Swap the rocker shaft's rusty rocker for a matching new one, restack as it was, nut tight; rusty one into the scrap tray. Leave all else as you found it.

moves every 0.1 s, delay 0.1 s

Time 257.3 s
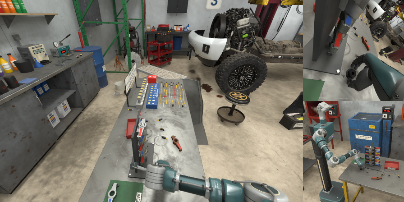C533 R509674340500600500538500592036t515522624i524572625m506573626r490540566l479539560e577612288

Rt500504500i500495500m500495500
Rt500504500i500495500m500495500
Rt500504500i500495500m500495500
Rt500504500i500495500m500494500
Rt500501500i500499500m500499500
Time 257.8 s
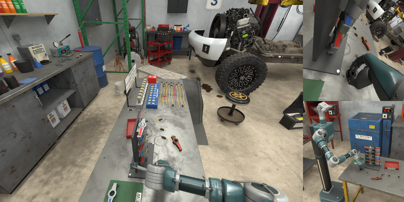C533 R509674340500600500538500592025t515526625i524566626m506566626r490540566l479539560e577612288

Rt500507498i500498499m500497498r500500499
Rt501513496i499496498m500495497r500500497l501500497
Rt501517495i499493498m500493497
R499498499t501515496r500500497
R499492499i499492498m500492497r500500497l501500498
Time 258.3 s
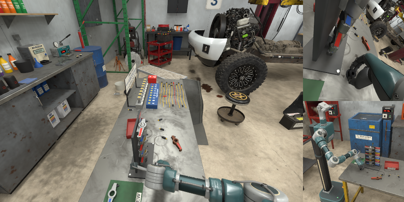C533 R509674340500600499538500592021t516529624i524565625m506565625r491540563l479539557e577612288

R499483500l500500498
R499469501500497500500r500500497l500500498
R498457502500492500500r500500497l500500498e511480509
R497449507500482499500e517471511
R496446512500473499500r499501497l500501498e521466509
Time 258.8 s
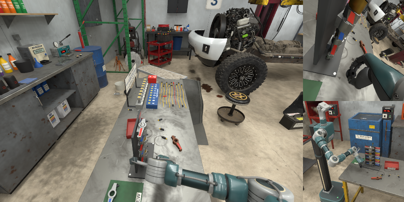C533 R509659341500600500530500595021t516529624i524564625m506565625r491540559l479539554e581603291

R495445515500468500500e523463506
R495445515500466500500e522462504
R495445515500465500500i499494498r500501499l500501499e519463503
R494446514500465500500e514465503
R494446515500466500500
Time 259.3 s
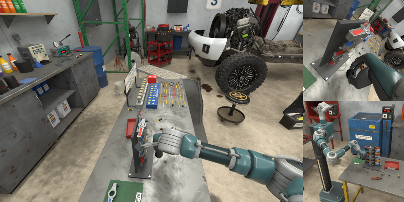C533 R506627350501600500464501593021t516529624i524564625m506565625r490541557l478541552e591584294

R495446515500466500500r500501499l500501499
R495447515500465500500
R493449514500465500500
R489458513500465500500
R485469511500465500500
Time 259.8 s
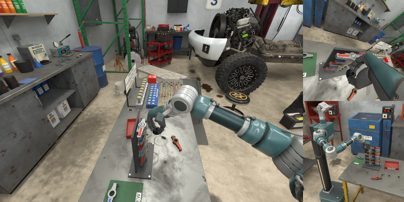C533 R503602358501600500419500559021t516529624i524564625m506565625r490542556l478542551e588571300

R480483510500465500500
R476493509500465500500
R474498509500465500500
R474500509500465500500
R475500509501466500500
